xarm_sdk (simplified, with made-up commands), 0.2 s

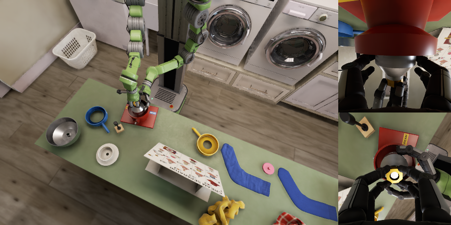R 606 51 179, 0 0 -100, -92 -40 0, 14, tips 19 -15 146, 18 15 145, -18 15 145, -18 -15 145. L 607 50 135, 96 4 -27, -4 100 0, 78, tips 18 48 146, 18 -46 146, -18 -57 145, -18 57 145. Base. Camera 981 417 1080, -40 -15 -90, -41 91 3
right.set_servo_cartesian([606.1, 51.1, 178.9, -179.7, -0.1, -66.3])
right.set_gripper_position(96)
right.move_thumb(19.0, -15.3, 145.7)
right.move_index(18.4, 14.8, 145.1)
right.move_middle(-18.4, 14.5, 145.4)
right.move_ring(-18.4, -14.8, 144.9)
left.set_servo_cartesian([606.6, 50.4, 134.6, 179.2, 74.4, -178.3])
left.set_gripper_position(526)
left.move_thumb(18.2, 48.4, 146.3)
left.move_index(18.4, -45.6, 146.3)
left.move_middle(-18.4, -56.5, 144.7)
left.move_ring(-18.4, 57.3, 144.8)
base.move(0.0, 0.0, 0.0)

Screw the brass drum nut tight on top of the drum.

right.set_servo_cartesian([606.6, 51.3, 179.9, -179.8, -0.1, -93.8])
right.set_gripper_position(2)
right.move_thumb(18.0, 5.7, 135.7)
right.move_index(18.4, -13.2, 131.1)
right.move_middle(-18.4, -13.5, 130.4)
right.move_ring(-18.4, 12.2, 130.9)
left.set_servo_cartesian([606.1, 50.7, 132.8, 178.1, 74.2, -179.3])
left.set_gripper_position(428)
left.move_thumb(18.4, 10.6, 138.7)
left.move_index(18.4, 8.3, 127.4)
left.move_middle(-18.4, -56.6, 144.7)
left.move_ring(-18.4, 57.3, 144.7)
